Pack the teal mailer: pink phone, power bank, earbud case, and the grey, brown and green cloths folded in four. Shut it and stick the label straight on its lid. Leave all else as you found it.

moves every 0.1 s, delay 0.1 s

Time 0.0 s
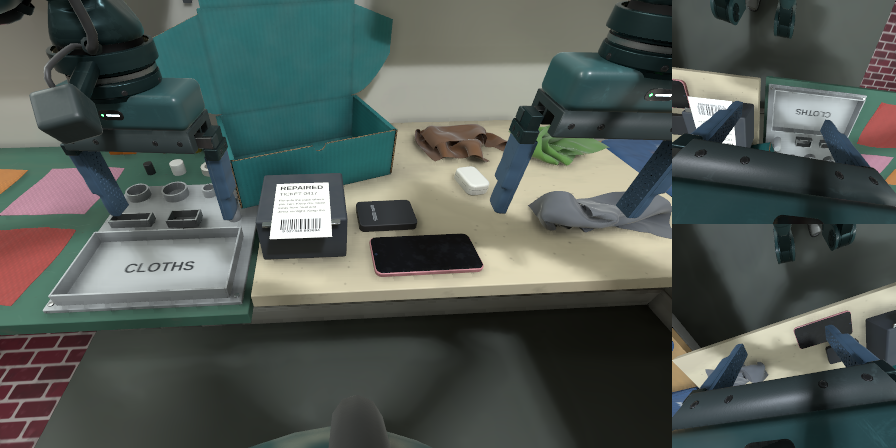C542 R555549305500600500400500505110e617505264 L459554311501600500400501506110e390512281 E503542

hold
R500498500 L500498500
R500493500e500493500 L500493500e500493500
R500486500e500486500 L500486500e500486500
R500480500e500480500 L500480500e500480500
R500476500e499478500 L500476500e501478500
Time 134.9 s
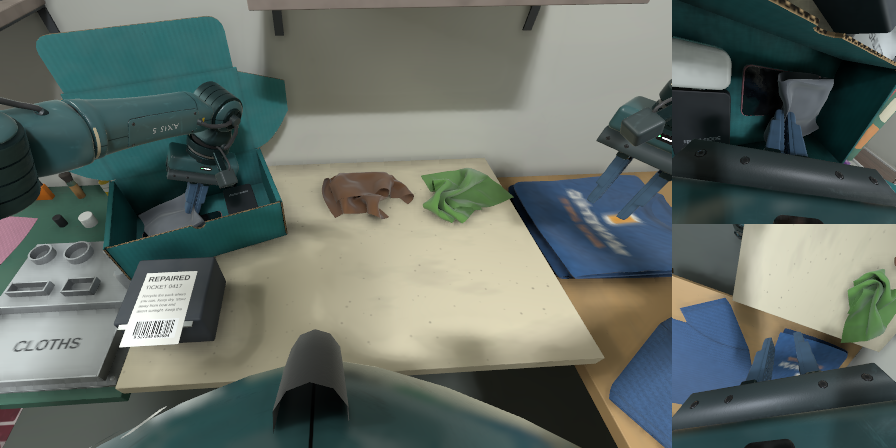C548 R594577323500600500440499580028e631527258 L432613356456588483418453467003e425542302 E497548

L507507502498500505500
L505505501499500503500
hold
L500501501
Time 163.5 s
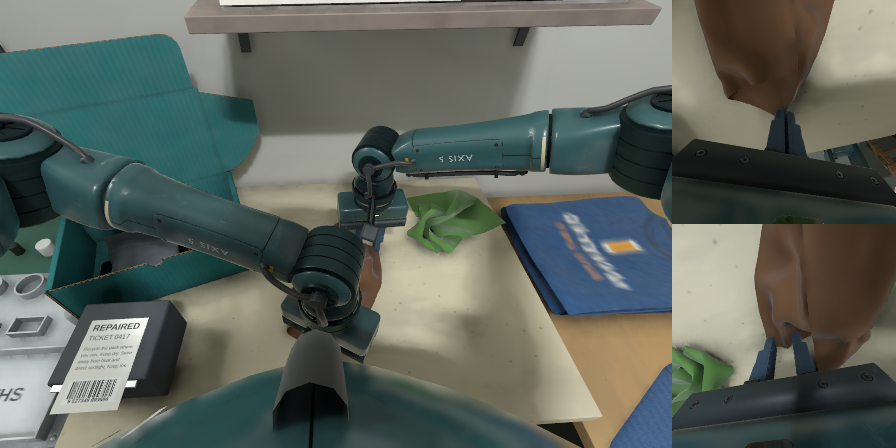C548 R516623340500600500400500490023e578540308 L500617289500600500589500454002e428544302 E497548

hold
hold
hold
R500504500500500500494
hold
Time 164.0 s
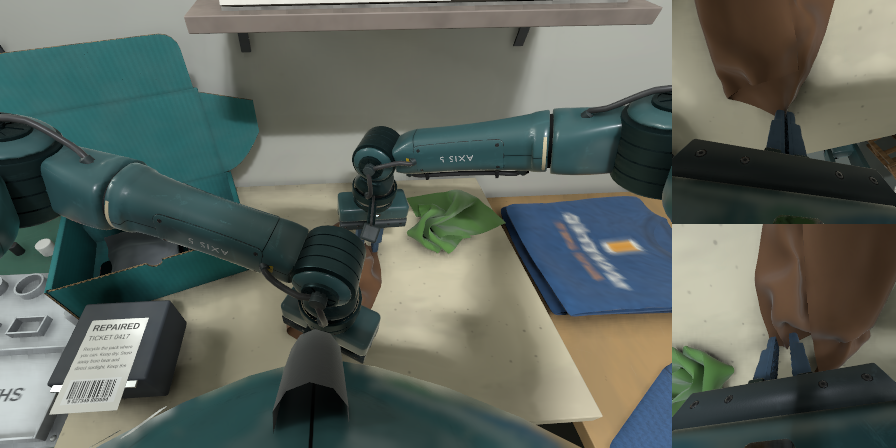C548 R516623340500600500400500490012e578540308 L500617289500600500589500454002e428544302 E497548

hold
hold
R500503500500500500496
hold
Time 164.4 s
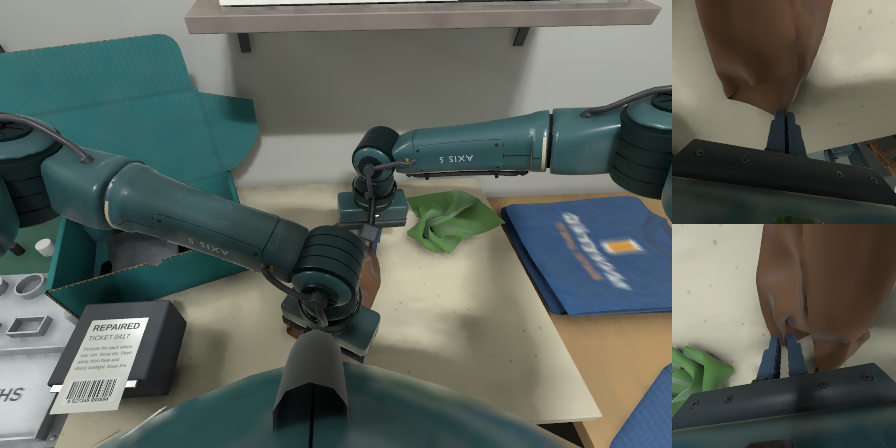C548 R516623340500600500400500490004e578540308 L500617289500600500589500454002e428544302 E497548

R501503499500500500497
hold
hold
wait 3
R503500497499504500500 L499498501500502500500
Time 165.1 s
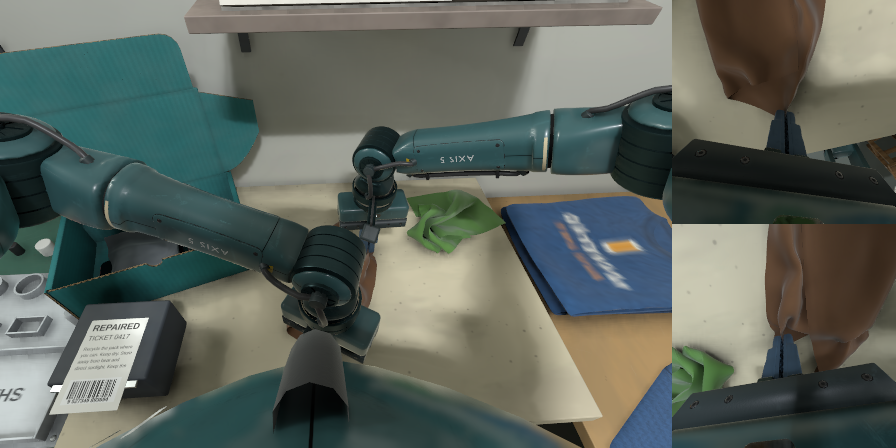C548 R516623340500600501400500490002e579540308 L500617289500600500589500454002e428544302 E497548

R505497494499508500500 L498495502500504499500
R508491492499512501500 L497492502501506498500
R510486490499515502500 L496490502501508498500
R511484489499517502500 L496489503501509497500
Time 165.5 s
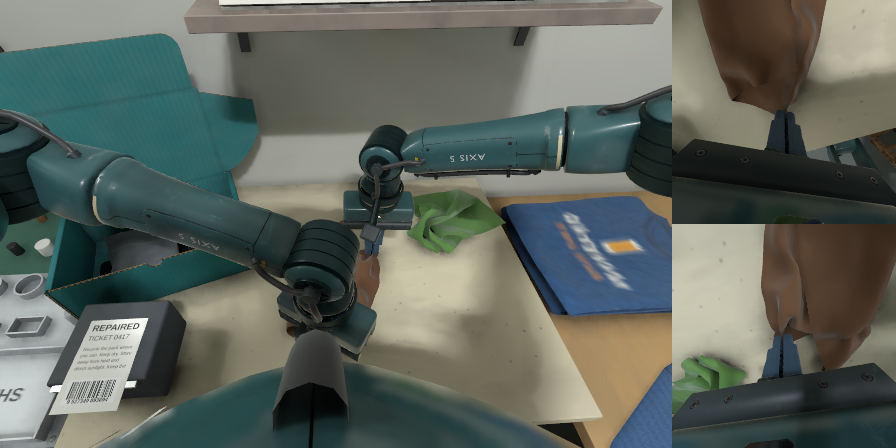C548 R518620337499600500400499503002e581539307 L499615289502600501585499448002e426542302 E497548

R511485489499518501500 L496488504500509497500
R510484489499518501500 L496488504500509497500
R511485488499518501500 L496489503501509498500
R511485488499517502500 L495489503501510498500
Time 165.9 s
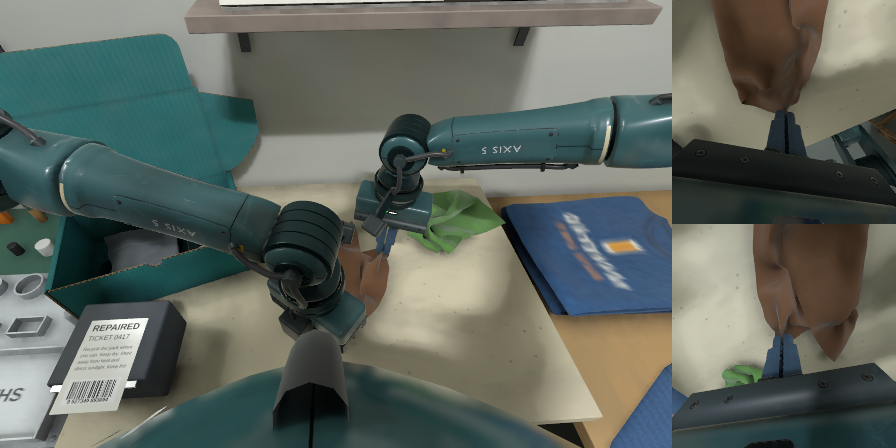C548 R523613332496600499405497532002e591535303 L497609291506600501577496436002e420539301 E497548

R511485487499517502500 L495488503500510497500
R511484487498517502500 L496488502500509497500
R511483486498518502500 L496487501501510497500
R511484485498517503500 L497486501502510497500
